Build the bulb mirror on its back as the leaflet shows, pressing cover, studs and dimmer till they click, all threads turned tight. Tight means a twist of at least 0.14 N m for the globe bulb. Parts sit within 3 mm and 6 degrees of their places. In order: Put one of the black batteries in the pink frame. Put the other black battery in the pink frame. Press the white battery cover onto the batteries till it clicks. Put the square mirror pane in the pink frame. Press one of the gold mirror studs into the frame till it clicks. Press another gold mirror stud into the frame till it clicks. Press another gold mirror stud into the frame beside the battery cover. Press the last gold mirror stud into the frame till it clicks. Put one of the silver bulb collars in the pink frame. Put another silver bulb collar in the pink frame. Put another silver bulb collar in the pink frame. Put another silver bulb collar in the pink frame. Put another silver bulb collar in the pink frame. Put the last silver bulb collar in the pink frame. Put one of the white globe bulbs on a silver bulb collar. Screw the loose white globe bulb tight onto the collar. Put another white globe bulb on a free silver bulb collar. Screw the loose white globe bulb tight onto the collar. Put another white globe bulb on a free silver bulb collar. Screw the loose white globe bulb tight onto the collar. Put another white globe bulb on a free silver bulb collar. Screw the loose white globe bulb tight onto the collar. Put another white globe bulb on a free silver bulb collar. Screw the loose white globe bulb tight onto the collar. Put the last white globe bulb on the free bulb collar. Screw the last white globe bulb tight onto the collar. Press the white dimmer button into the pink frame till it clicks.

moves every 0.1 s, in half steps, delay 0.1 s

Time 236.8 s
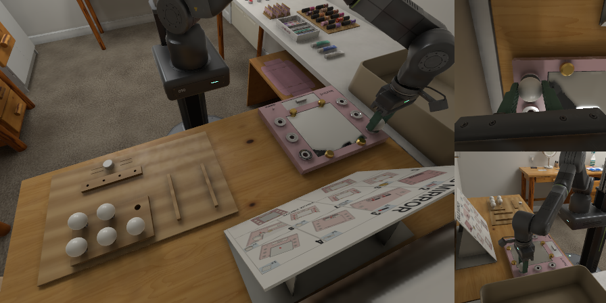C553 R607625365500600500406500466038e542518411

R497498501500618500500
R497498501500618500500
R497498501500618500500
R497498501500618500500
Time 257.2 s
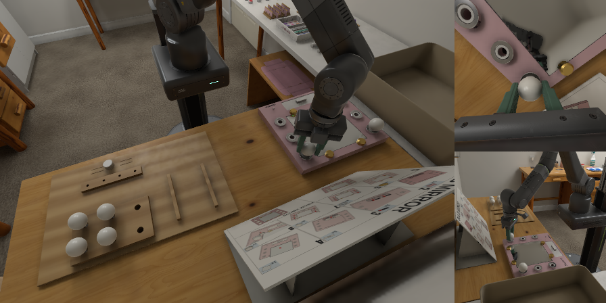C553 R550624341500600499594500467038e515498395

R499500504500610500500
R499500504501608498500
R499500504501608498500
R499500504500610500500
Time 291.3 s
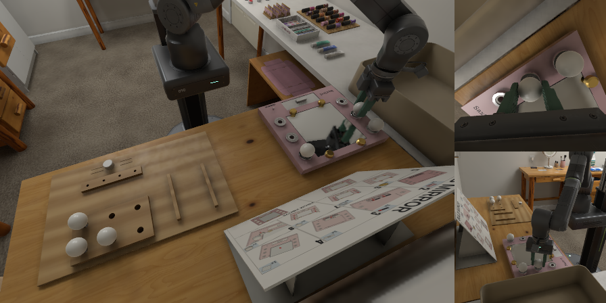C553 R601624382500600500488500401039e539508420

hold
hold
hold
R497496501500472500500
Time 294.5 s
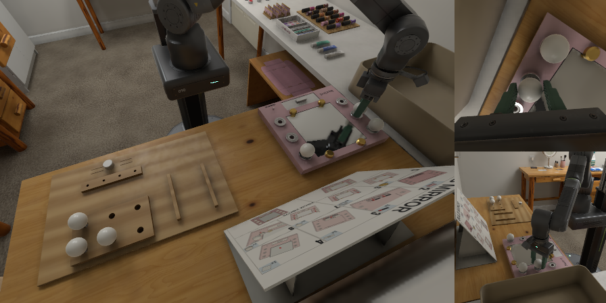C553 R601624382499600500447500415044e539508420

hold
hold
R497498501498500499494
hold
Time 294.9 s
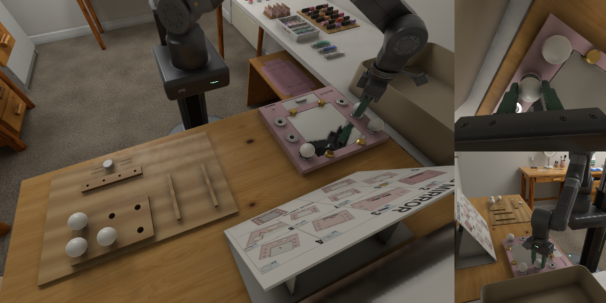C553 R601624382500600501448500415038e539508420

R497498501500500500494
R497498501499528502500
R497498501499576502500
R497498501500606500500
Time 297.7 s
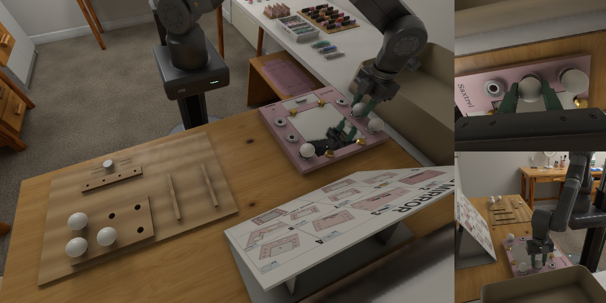C553 R601625382499600500519500402038e539508420

R497498501498544499500
hold
hold
R497498501500500500510
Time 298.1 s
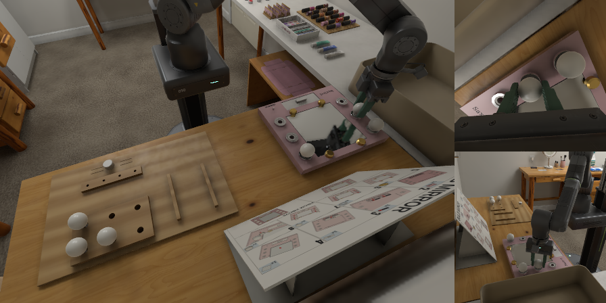C553 R601625382500600501488500401038e539508420

R497498501500500500506
hold
hold
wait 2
R498498499498492499500
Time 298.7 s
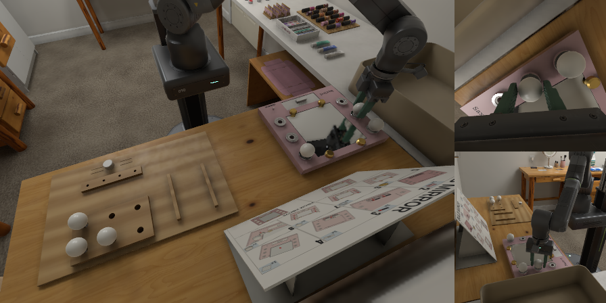C553 R600625382500600500489500401044e539508420

R497498501498450499500
R497498501500406500500
R500496500500386500500
R500498500500382500500
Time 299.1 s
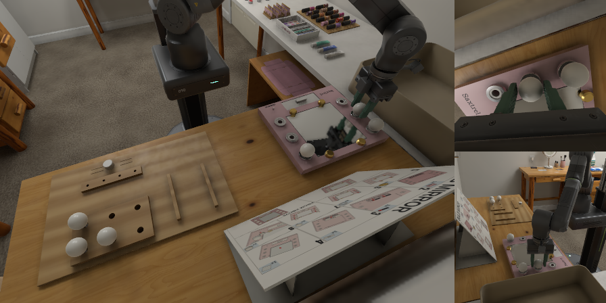C553 R600625382500600500526500403044e539508421

R497498501500382500500
R497498501500382500500
R497498501500382500500
R497498501500382500500
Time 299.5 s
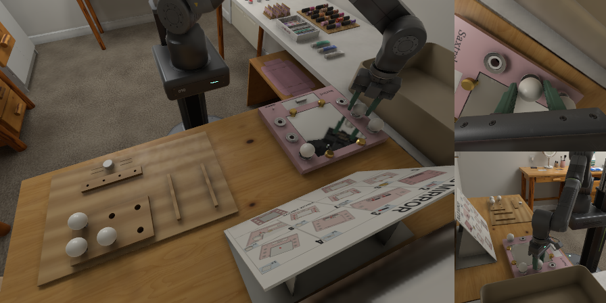C553 R601625382500600499592500460044e539508421

R497498501500382500500
R497498501500382500500
R497498501500382500500
R498496499500384500500
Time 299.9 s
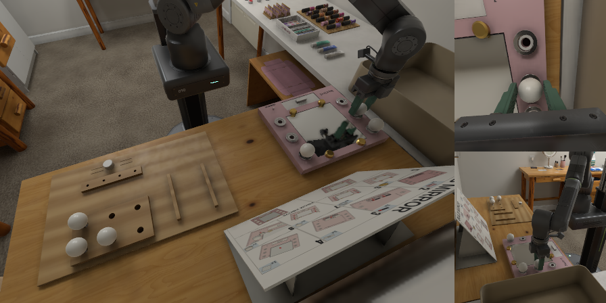C553 R600625382500600500588500547044e539508421

R498496499500384500500
R497498501500382500500
R497498501500382500500
R497498501500382500500
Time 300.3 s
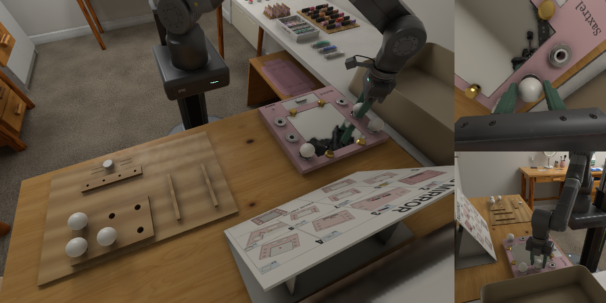C553 R600625382500600500518500598044e539508420

R497498501500382500500
R497498501500382500500
R497498501498382499500
R497498501498382499500
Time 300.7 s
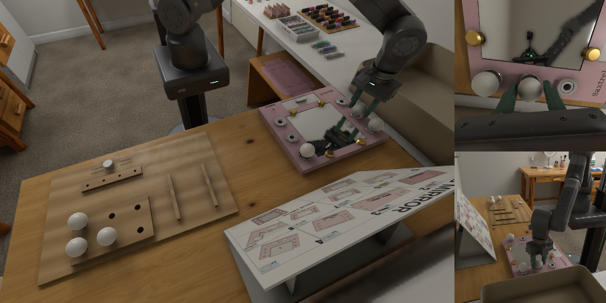C553 R600625382500600501434499575044e539508420

R499498502500382500500
R500498500500382500500
R498498499500382500500
R496498501500384500500
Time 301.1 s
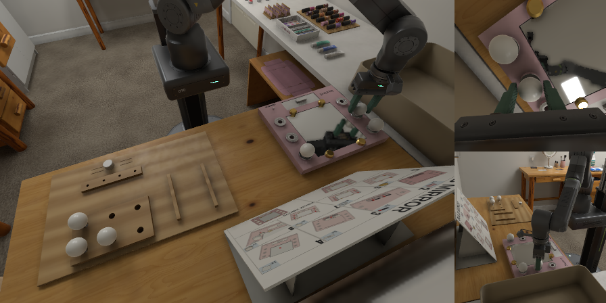C553 R601625382500600500400500495044e539508420

R497498501500384500500
R497498501500390500494
R497498501500432500500
R497498501501476498500
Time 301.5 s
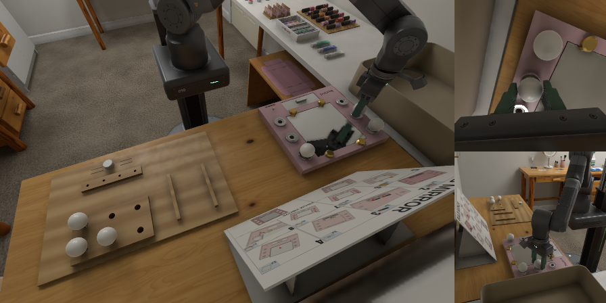C553 R601625382499600500440500420044e539508420

hold
hold
R497498501500502500494
hold
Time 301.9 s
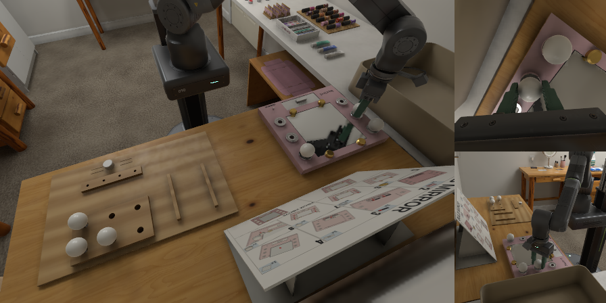C553 R600625382500600500448500414039e539508420

R497498501500500500494
R497498501500508500500
R497498501500550500500
R497498501500594500500
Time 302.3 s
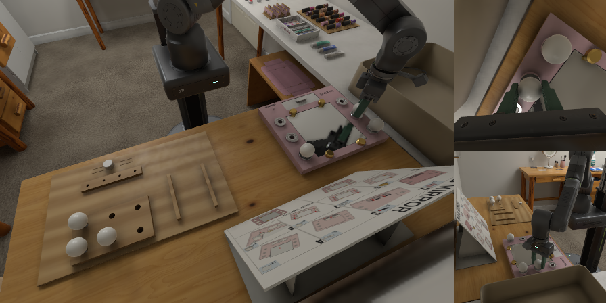C553 R600625382500600500446500416038e539508420

R497498501500614500500
R497498501500618500500
R497498501500618500500
R497498501500618500500
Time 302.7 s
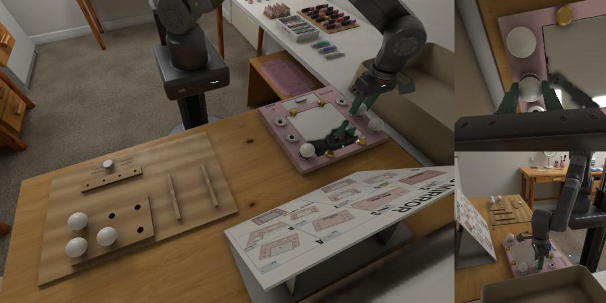C553 R601625382500600500402500480038e539508420

R497498501500618500500
R497498501500618500500
R497498501500618500500
R496498501500616500500
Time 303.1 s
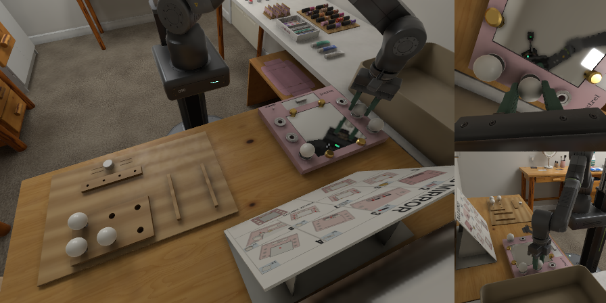C553 R601625382500600500423500564038e539508420

R496498501500616500500
R496498501500618500500
R496498501500618500500
R496498501500618500500
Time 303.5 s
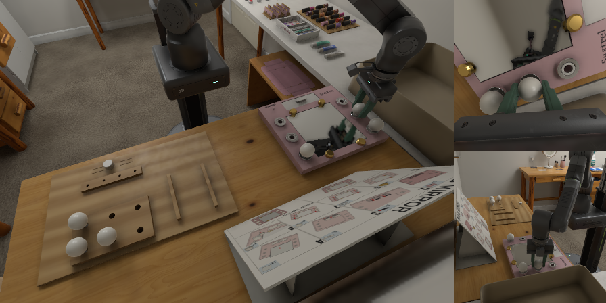C553 R601625382500600500502500600038e539508420

R497496501500618500500
R497496501500618500500
R497496503500618500500
R497496503500618500500
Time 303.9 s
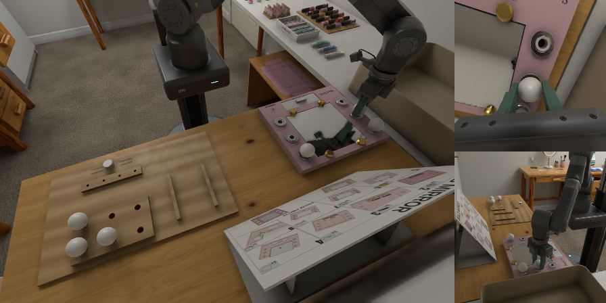C553 R601625382500600500580500560038e539508420

R497496503500618500500
R497496501500618500500
R497496501500618500500
R497496501500618500500
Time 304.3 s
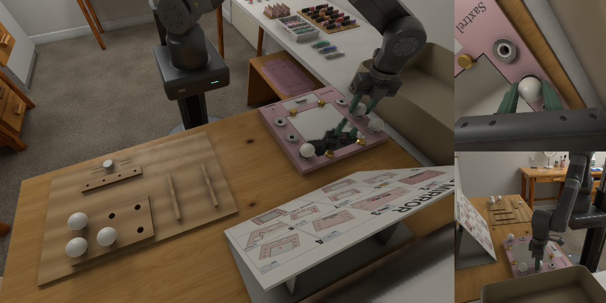C553 R601625382500600500597500475038e539508420

R497496501500618500500
R497496501500618500500
R497496501500618500500
R497496501500610500500
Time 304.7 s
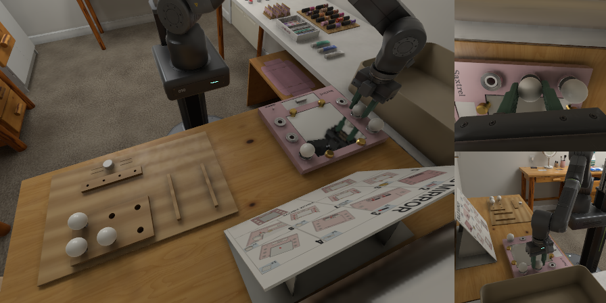C553 R600626382500600500541500409038e539509420

R497496501500568500500
R497496501500524500500
hold
hold
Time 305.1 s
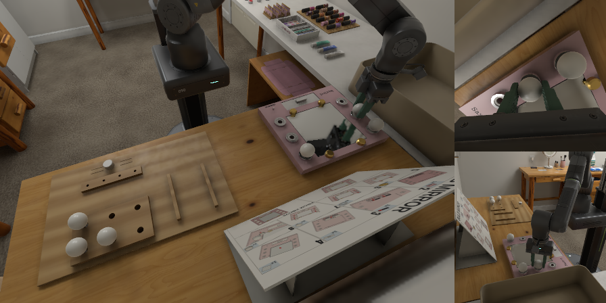C553 R600626382500600500489500401038e539509420

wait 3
R497494501
hold
hold
R497494501500500500510
R497494501500500500506
hold
hold
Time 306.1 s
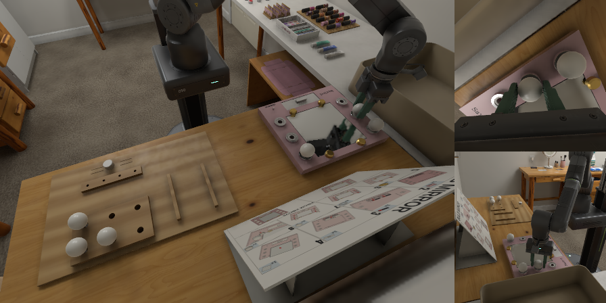C553 R600625382500600500489500401048e539508420

R497498501500474500500
R497500501500428500500
R497500501500396500500
R497498501500386500500
